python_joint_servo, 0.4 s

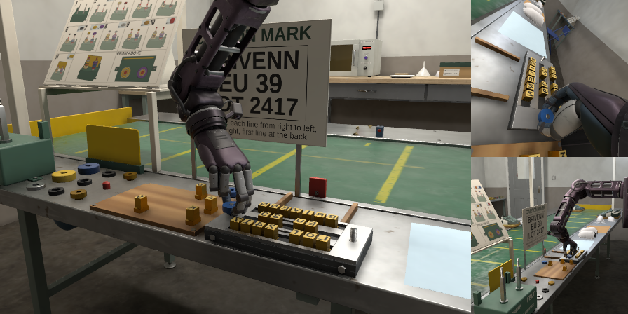R joints 96 7 -137 89 -72 80 11, 417 -100 31, 0 0 -100, -49 -87 0, 21, tips 13 22 104, 21 54 105, 5 57 105, -8 35 47, -18 35 43. Torso joints 643. Base. Camera -53 -371 242, 84 48 -24, 49 -87 -1
arm.servo_j([1.670, 0.121, -2.392, 1.557, -1.257, 1.401, 0.194])
arm.gripper.move(0.021)
arm.move_thumb(0.013, 0.022, 0.104)
arm.move_index(0.021, 0.054, 0.105)
arm.move_middle(0.005, 0.057, 0.105)
arm.move_ring(-0.008, 0.035, 0.047)
arm.move_little(-0.018, 0.035, 0.043)
torso.move(0.643)
base.move(0.000, 0.000, 0.000)

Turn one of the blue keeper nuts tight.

arm.servo_j([1.594, 0.262, -2.322, 1.341, -0.866, 1.356, 0.601])
arm.gripper.move(0.006)
arm.move_thumb(0.015, 0.033, 0.101)
arm.move_index(0.019, 0.047, 0.103)
arm.move_middle(0.005, 0.049, 0.102)
arm.move_ring(-0.008, 0.036, 0.047)
arm.move_little(-0.018, 0.035, 0.042)
torso.move(0.647)
